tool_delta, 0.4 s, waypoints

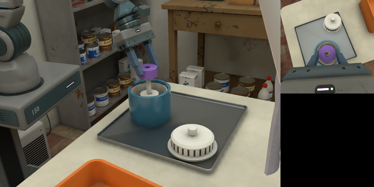R -2 357 862, 33 89 -33, -71 0 -70, 55. Camera 525, -3 45 89, 100 6 0

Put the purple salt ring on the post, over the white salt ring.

R486498523500500500491
